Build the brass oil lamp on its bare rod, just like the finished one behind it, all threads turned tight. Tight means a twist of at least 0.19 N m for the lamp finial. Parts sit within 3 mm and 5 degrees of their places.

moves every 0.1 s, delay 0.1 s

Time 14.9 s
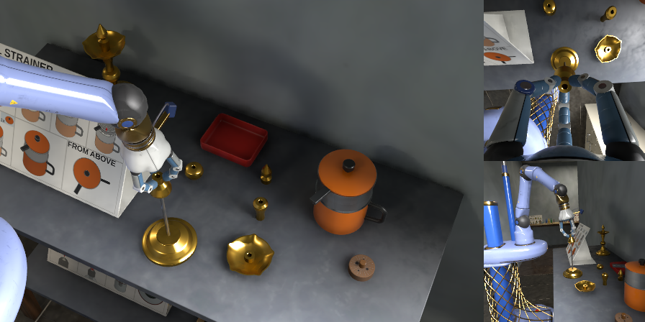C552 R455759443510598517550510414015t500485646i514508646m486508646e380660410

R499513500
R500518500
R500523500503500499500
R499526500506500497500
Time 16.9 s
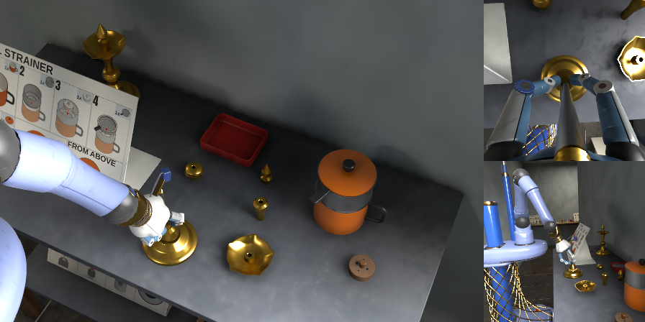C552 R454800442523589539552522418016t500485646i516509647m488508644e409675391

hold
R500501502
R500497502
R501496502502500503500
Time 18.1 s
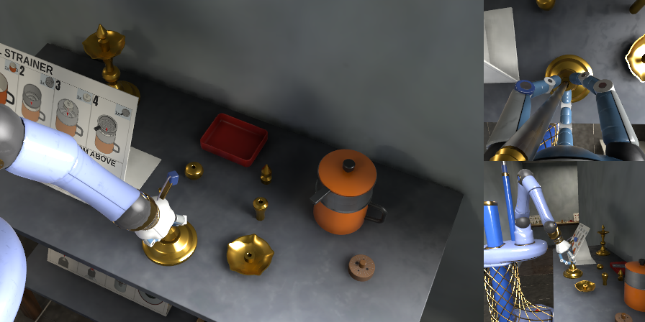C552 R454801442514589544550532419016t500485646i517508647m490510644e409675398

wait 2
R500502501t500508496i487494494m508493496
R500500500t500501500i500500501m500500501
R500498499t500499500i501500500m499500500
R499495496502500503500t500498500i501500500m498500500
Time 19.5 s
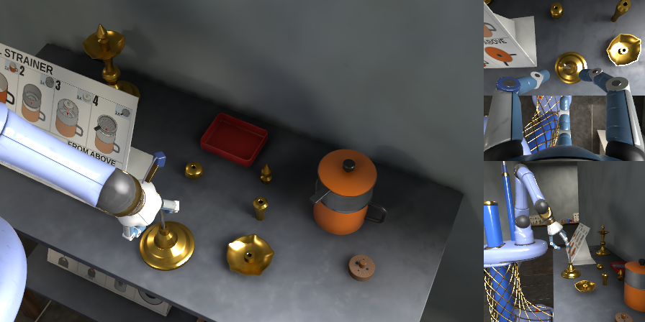C552 R449768433510590543551533421057t500464646i531518647m469519646e382660400

R498472522498498502500
R500483532497498502500
R504495543497497501500
R508507550496496500500
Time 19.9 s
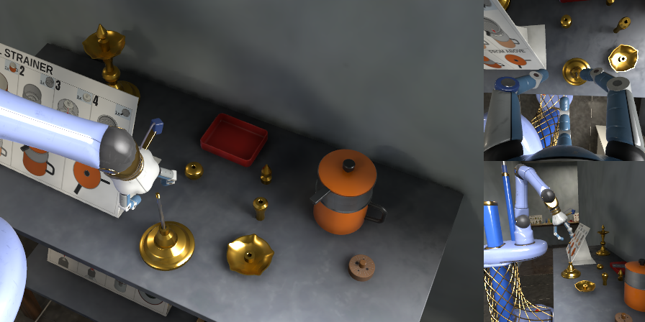C552 R450760448506592539554530421058t500463646i532518647m468519646e379659404

R512519554496496499500
R515527554495496498500
R518533551494496497500
R519539549494496496500
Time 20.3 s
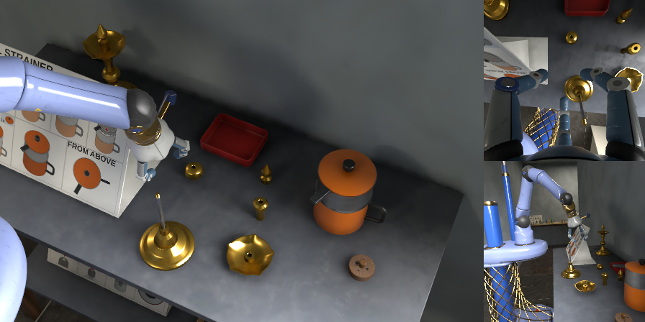C552 R455770467505594533558524422058t500463646i532518647m468519646e393666415

R520544544494496496500
R521548539494496496500
R519551531496497496500
R516554525497498496500e526538528
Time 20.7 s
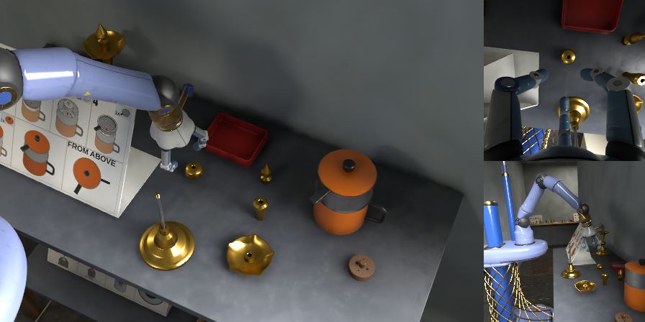C552 R463790483507597525563516424058t500463646i532518647m468519646e406680431

R510545516499499497500
R505534508
R502517502
R501506500
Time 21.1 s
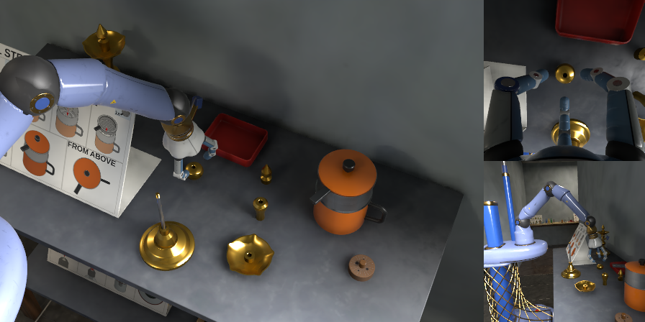C552 R466804488508597524564513425058t500463646i532518647m468519646e412690436

hold
hold
hold
R500509500
R501517501
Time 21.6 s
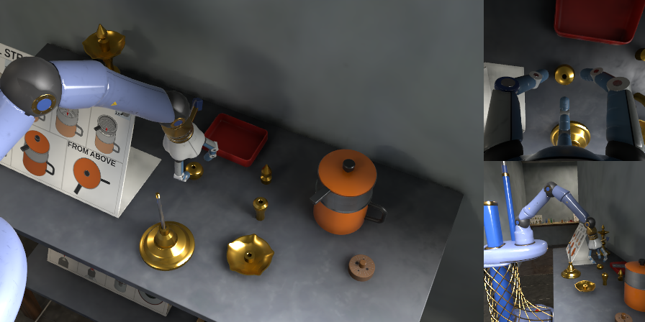C552 R466805488509597525564513425058t500463646i532518647m468519646e413691437

R501521503
R501519503
R500516502
R501512501
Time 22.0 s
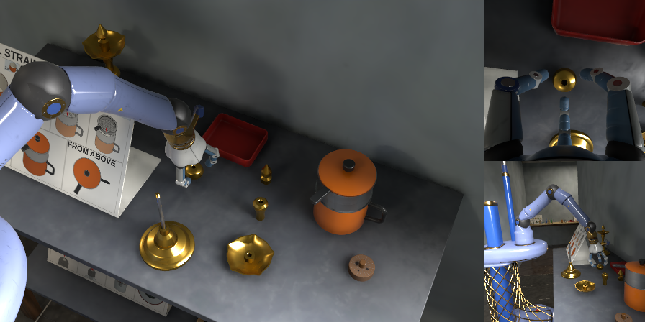C552 R467813489509597524564513425058t500463646i532518647m468519646e416696439

R501507500
R500502500
hold
hold
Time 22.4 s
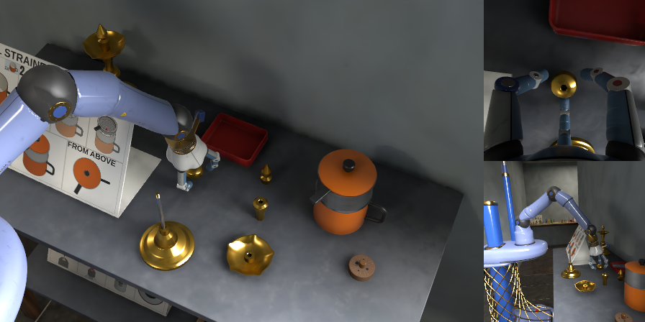C552 R467815489509597525564513425058t500463646i532518647m468519646e416697439

Rt500503500i497499500m501499501
Rt500505500i495498500m503498501
Ri495497500
Rt500505500i495497500m505497500
Rt500505500i495497500m505497500
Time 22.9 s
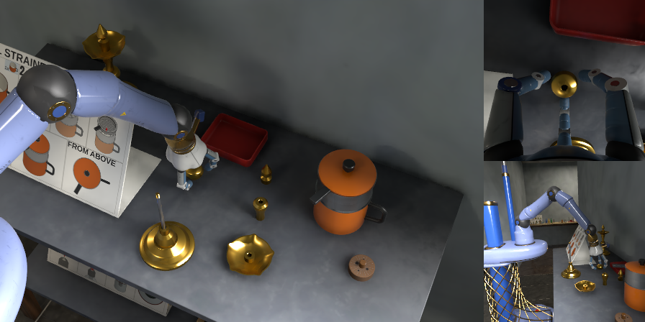C552 R467815489509597525564513425049t500468646i528516647m471517647e416697439

Rt500505500i495497500m505497500
Rt500505500i498499500m505497500
Rt500504499i494497498m506496498
Rt500510496i486492494m514492494
Rt500516493i478487489m521487489
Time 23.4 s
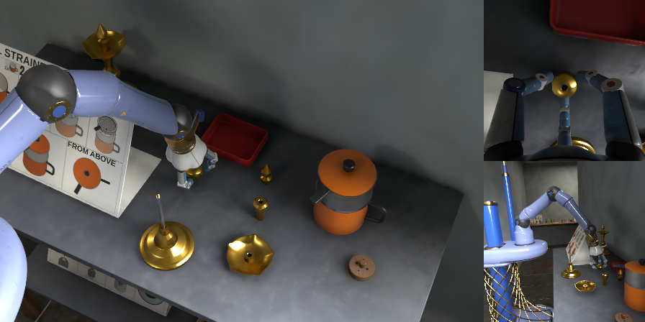C552 R467815489509597525564513425042t500472647i524514647m475515647e416697439

R500499500t500512495i484490492m516491492
R500493499i485491493m515491493
R499484497i483491492m516491493
R498469492t500514495i482491492m517489492
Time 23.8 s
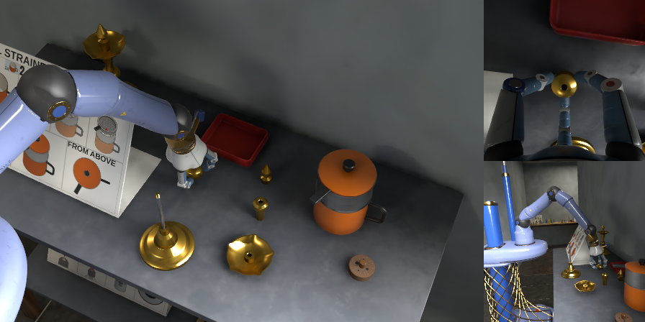C552 R467814489509597525564513425039t500473646i523513646m476515646e415695438

R497455487500501500500t500516493i480490490m519487490
R495445481500503500500i479489490m520487490
R493442476500505500500
R492443471499505500500i480489490
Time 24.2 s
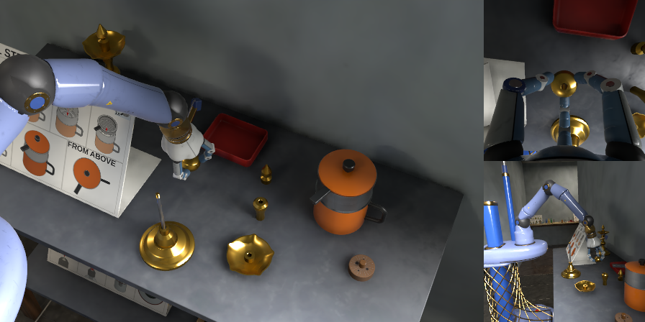C552 R465795483510596525562513423038t500473646i523513646m476515646e406681431

R492444468499505501500
R491446465500506501500
R490449462500506501500
R488453458499506501500
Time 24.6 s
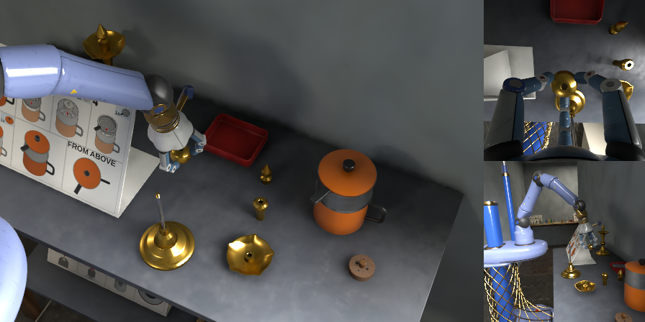C552 R462773469512596524556513418038t500473646i523513646m476515646e393667420

R487458454499505501500
R487465450500504501500
R487474449t500516493m520486489
R490487459
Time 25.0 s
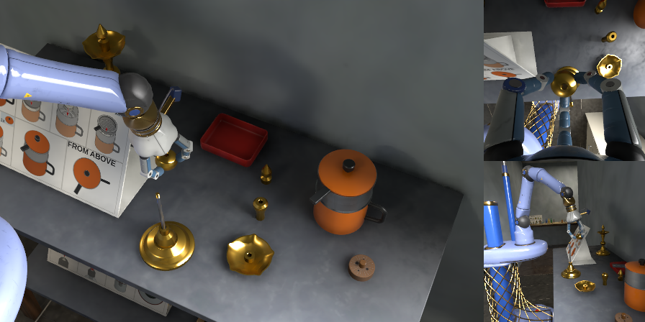C552 R456758450513596523551514415038t500473646i523513646m476515646e379660409

R493497471
R497507485
R499511494
R500508499
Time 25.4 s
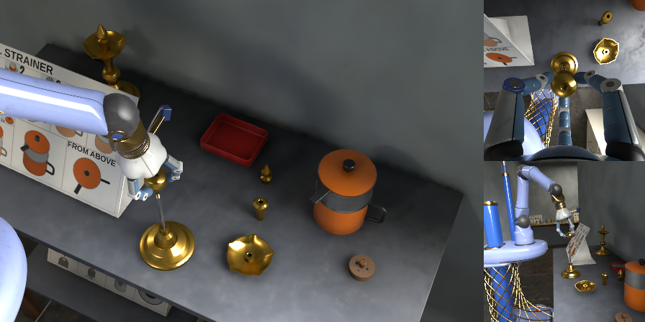C552 R454758440513596523551514415038t500473646i522513646m476514646e377659407

hold
R499499500
hold
hold
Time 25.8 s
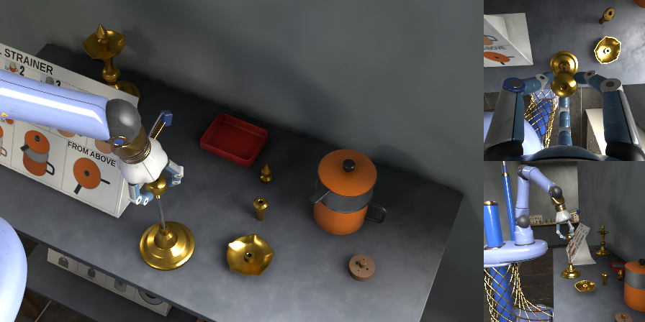C552 R454759440513597523551513415038t500473646i522513646m476514646e378659407

hold
R500502500501500498500
R499505499503500497500
R499506499504500496500
R499506498504500497500
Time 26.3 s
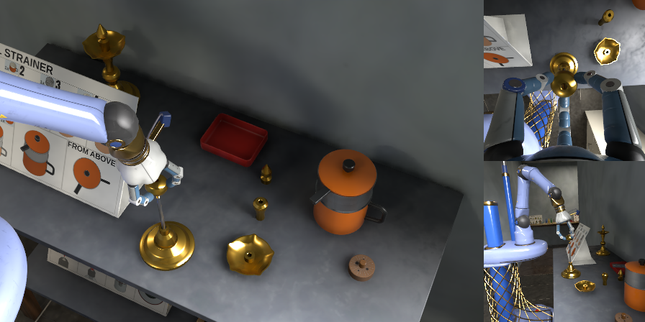C552 R454761440516595526551514415038t500473646i522513646m476514646e377659407

R499506499503500498500
R499507499501500499500
R499508500
R500509500
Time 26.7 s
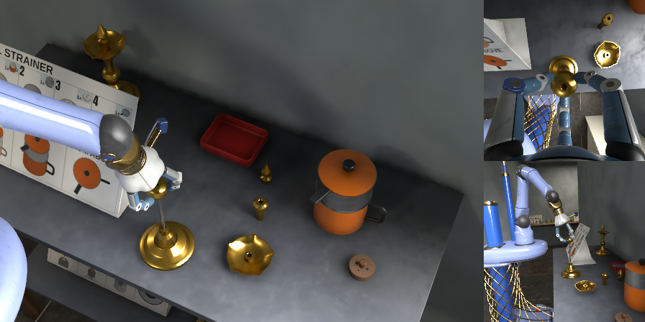C552 R453764440518594528552515416038t500473646i522513646m476514646e378659406

R500512500
R500516499
R499521499501500499500m520485490
R499526500502500499500
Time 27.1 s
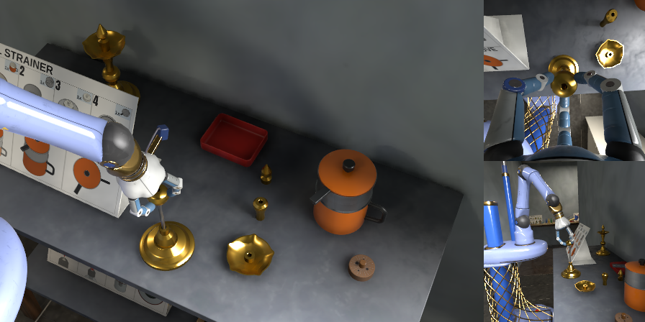C552 R454770440518594528551515416038t500473646i522513646m476514646e382660407

R499527500504500498500e520506495
R499527500506499497500e522507489
R499527500506499496500e523509486
R499528500506500497500e524512483
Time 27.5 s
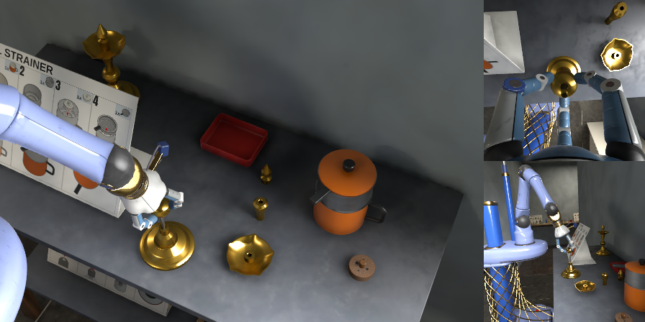C552 R453784439522591534553519417038t500473646i522513646m475514646e391664404

R499524500
R499520500502500499500
R499515501
R499511501
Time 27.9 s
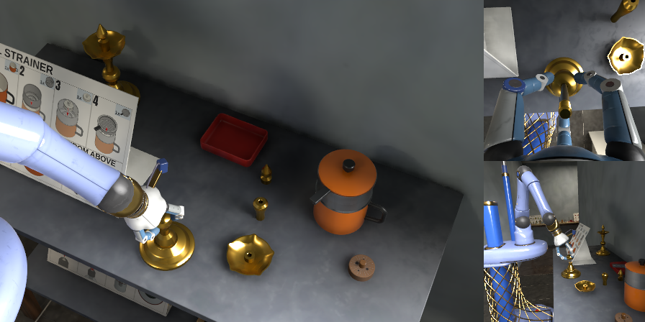C552 R453793439523590537553520417038t500473646i522513646m475514646e399668399

R500507501
R500505501
hold
hold
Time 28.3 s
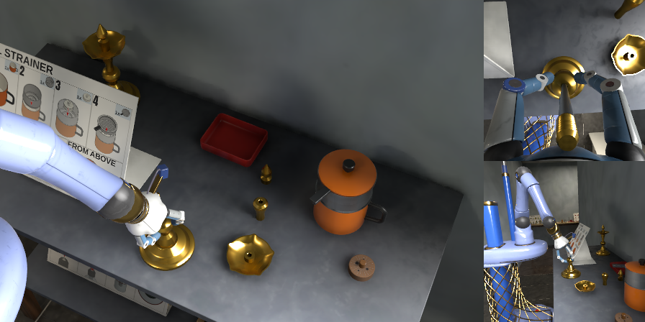C552 R453795439523590537553520418038t500473646i522513646m475514646e402669397

hold
R499500500t500508497i490494496m511493496
R499498500t500499500i499500500m501500500
R499496499i500501500m499500500
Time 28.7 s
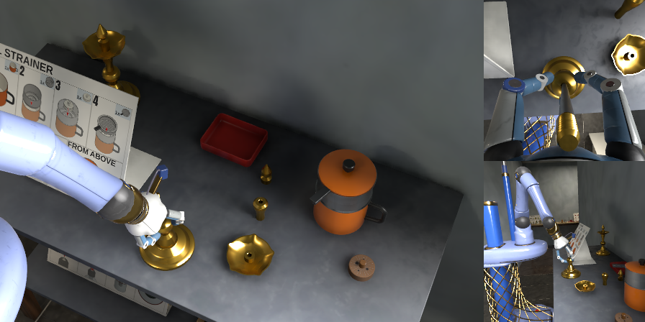C552 R453795439523590537553520418041t500472646i524513647m475515646e401669397

R498494498t500499500i501501500m498500500
R496487494t500498500m498500500
R495478490500499500500t500497500i502501500m498501500
R494466484497494498500t500492500i508504500m494504500
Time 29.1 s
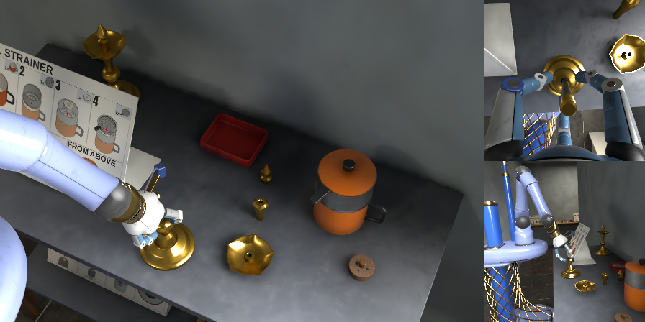C552 R451788436523590537554520418045t500469646i525515647m472515646e395666398

R494459479494488496500i508504500
R500461477492483495500i506504500
R508471478490480494500t500498500i503502500m498502500
R518482482489478494500
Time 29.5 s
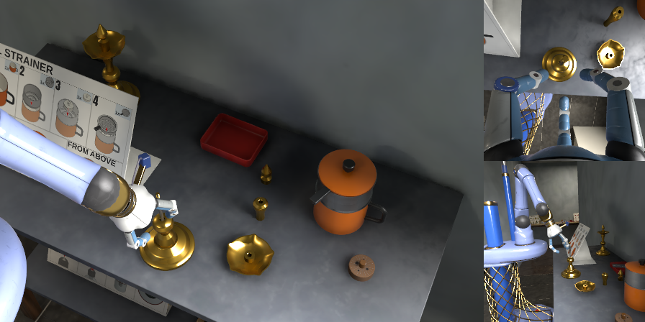C552 R453774427523592532574505433059t500463646i532519647m468519646e381660400

R526489488490478494500
R533495498489476494500
R540500506487472494500
R542503514486470493500
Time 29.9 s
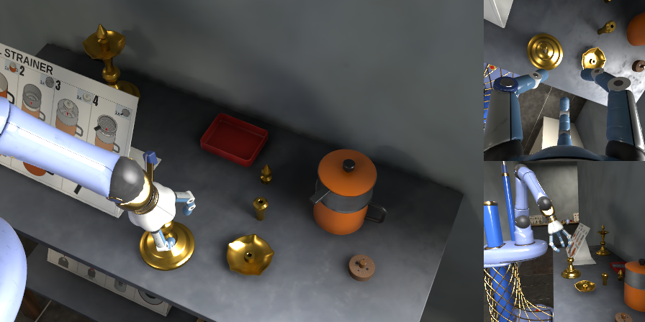C552 R464772426520595526591492460059t500463646i533519647m467519646e389663401

R542505520487469493500
R540506525487469493500
R539508530486469493500
R539511534487471493500
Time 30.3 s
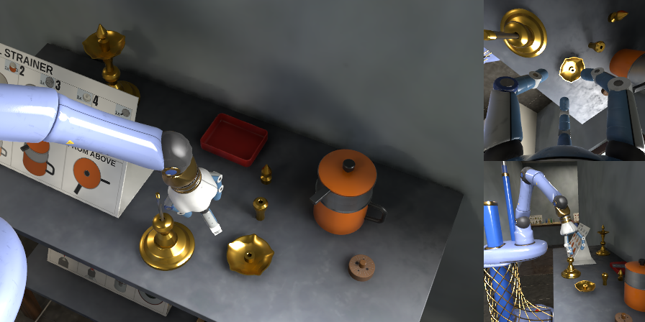C552 R482775436519597515598480507059t500463646i533519647m467519646e403671408

R538515537488475494500
R538521539492484494500
R536527540497493495500
R530531535
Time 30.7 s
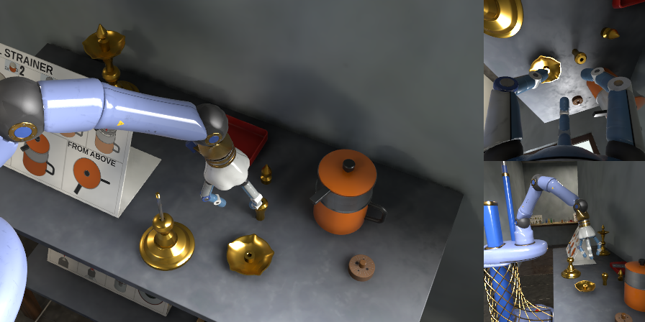C552 R498783451522597509591476534059t500463646i533519647m467519646e417685419

R522533527500501498500
R513530516
R507523508
R502513502
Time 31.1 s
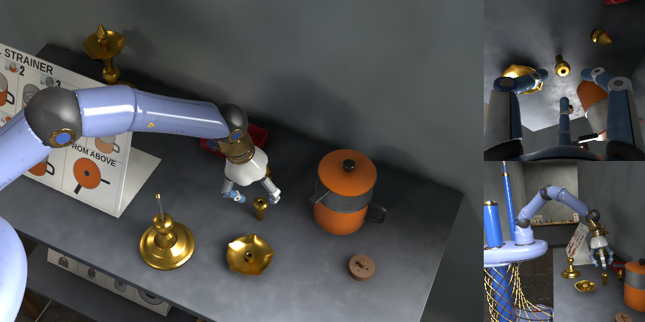C552 R504795458523597508591475533059t500463646i533519647m467519646e423697425

hold
R499500500501500499500
hold
hold
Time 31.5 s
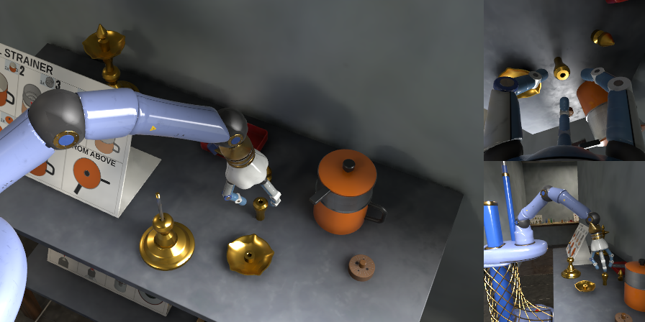C552 R504796459524597509591474533059t500463646i533519647m467519646e423697425

R500500500
hold
hold
R500501500
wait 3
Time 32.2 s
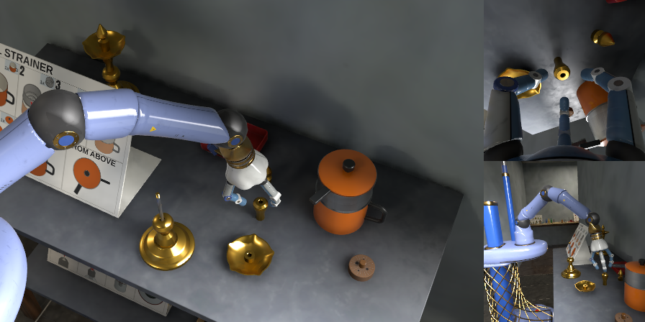C552 R504796459524597509591474533059t500463646i533519647m467519646e424697425

R501508500t500504500i496498500m504497500
R502517500
R503521501i496498500m504498500
R503519501t500499501i499499500m501500500
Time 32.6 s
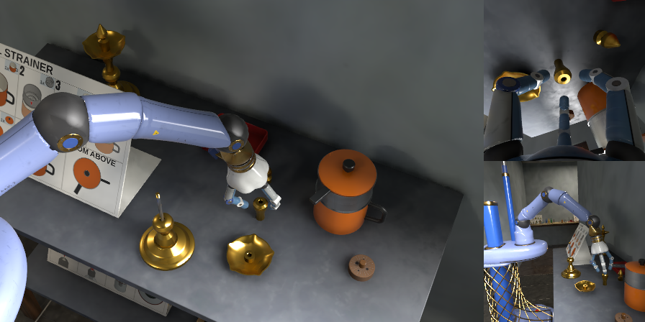C552 R505802459524597509591474533051t500466646i529517647m471517646e425701426

R502515501t500504499i494496498m506497498
R501513500t500501500i498499500m502499500
R501507500t500503499i496498499m504497499
Rt500509498i489494497m511494497
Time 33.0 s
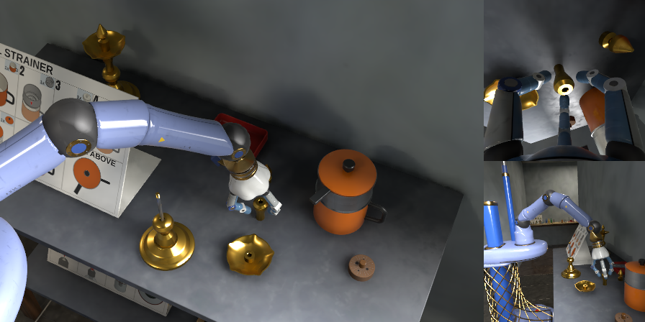C552 R506807459524597509591474533045t500468646i526515646m474515646e427704427

Rt500500501i499500500m501500500
Rt500498501i504502501m496502501
Rm493504502
Rt500500501i501501501m498501501
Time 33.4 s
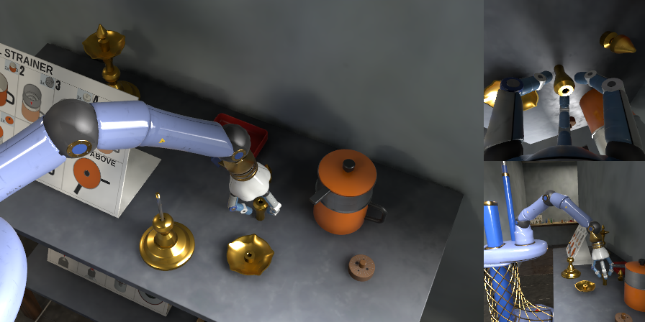C552 R506807459524597509591474533044t500469646i525515646m475515646e427704427

Rt500504501i497498501m503498501
Rt500505500
Rt500506499i496498500m504498500
Rt500506500i495497500m505497500
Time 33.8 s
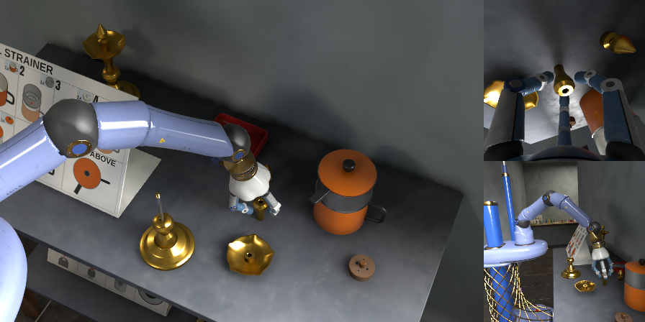C552 R506807459524597509591474533036t500474647i523513647m477513647e427704427

Rt500505500
Rt500502500i496497500m504497500
Rt500499500i498499500m501500500
Rt500506498i494496497m507496497
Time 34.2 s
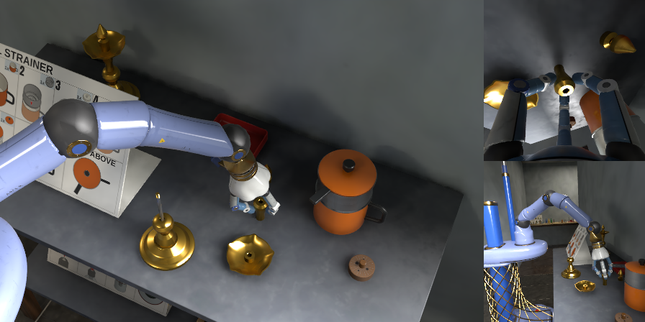C552 R506807459524597509591474533030t500476647i519511647m480511647e427704427

Rt500513495i487493493m514492493
Rt500518492i481489489m520489489
R499494500t500516493
R498487500t500512494i485491492m515492492
R494473498t500511496i487492494m513493494
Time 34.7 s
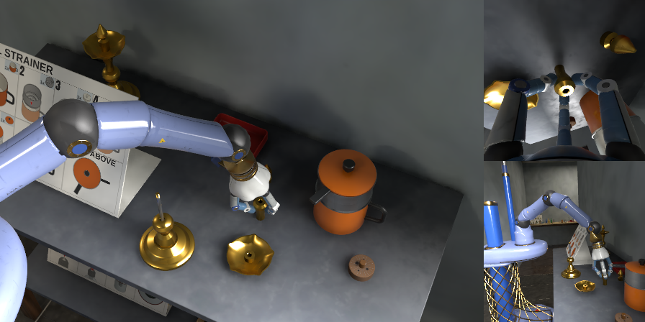C552 R506805459524597509591474533027t500479646i518510646m481510646e426703427

R489458495t500511495i487492493e486469490
R481448492t500513494i484491492m515491492
R473444490t500515493i482490490m517490491
R466446489i481489490m518490490
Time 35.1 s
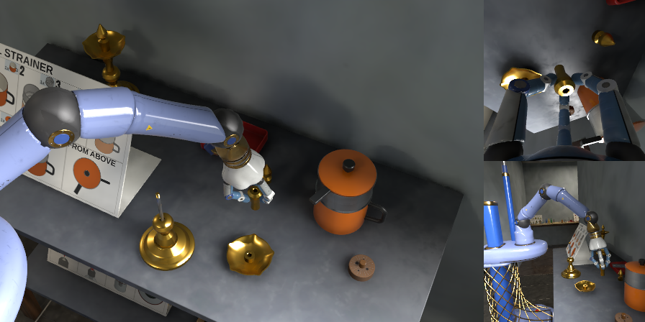C552 R500789457525596509591473533027t500479646i518510646m481510646e417687422

R463447488
R461450486
R459452485t500515493
R456455484
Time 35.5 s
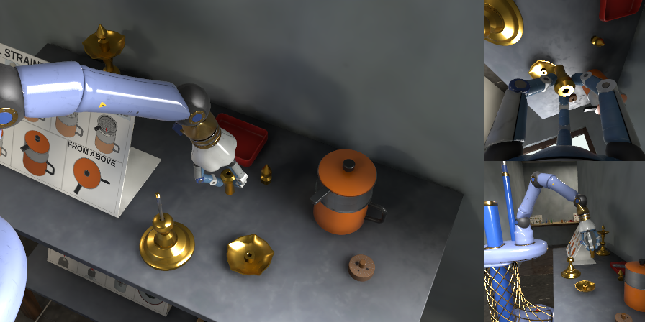C552 R484768451525596509591473533026t500479646i518510646m482510646e400670416

R453457484
R451463483
R451469482
R458479484
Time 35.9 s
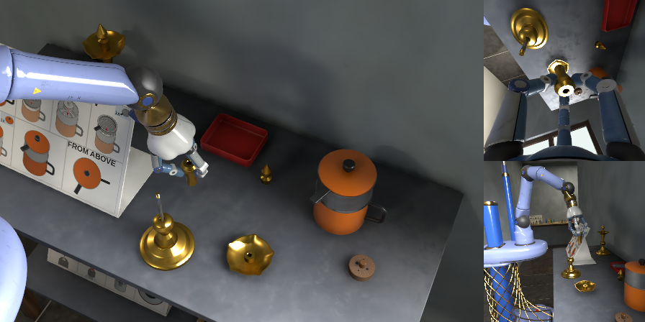C552 R462751444526596509590473533026t500479646i518510646m482510646e378659408

R469490488
R483502493
R493510497
R499510499
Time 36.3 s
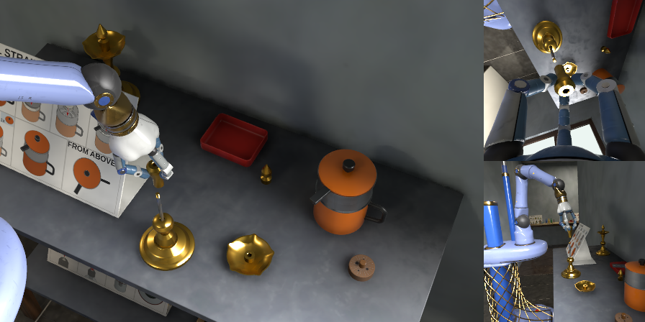C552 R454750440525596509591473533026t500479646i518510646m482510646e370657405

hold
R500500500
hold
hold
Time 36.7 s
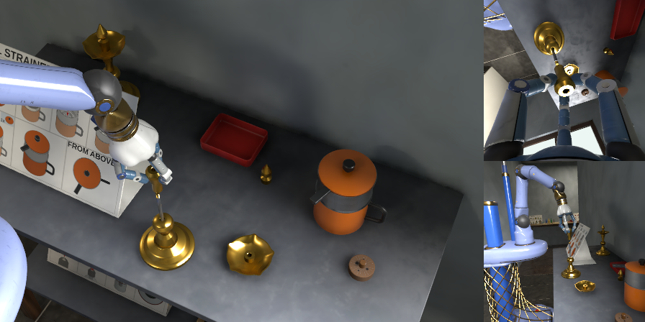C552 R454752440525597509591474533026t500479646i518510646m482510646e371657405

R499501500
R499504500500500501500
R499506500
R499507500
R499507500
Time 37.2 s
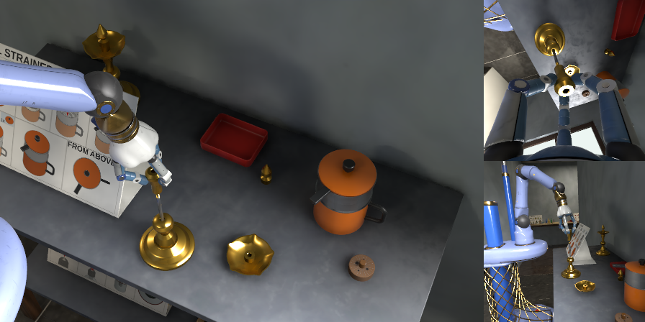C552 R453754440524597509591475533026t500479646i518510646m482510646e372658406

R499508500
R499509500
R499510500
R500513500
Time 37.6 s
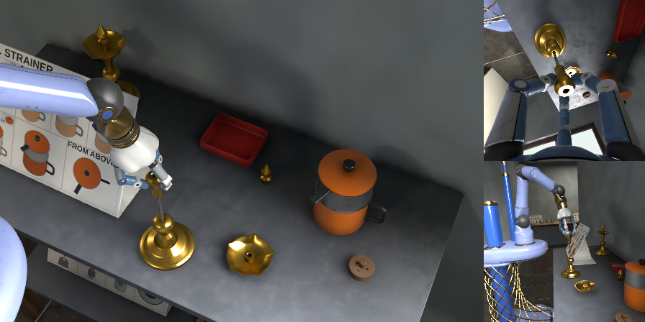C552 R453758440524597509591475533026t500479646i518510646m482510646e374658406

R500519500
R500524499
R499527499
R499528500
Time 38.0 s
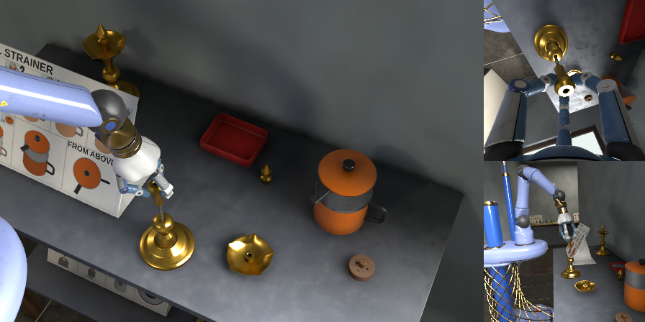C552 R453768440523597508591475533026t500479646i518510646m482510646e379659408

R500526501
R499521500
R499515500
R500510500
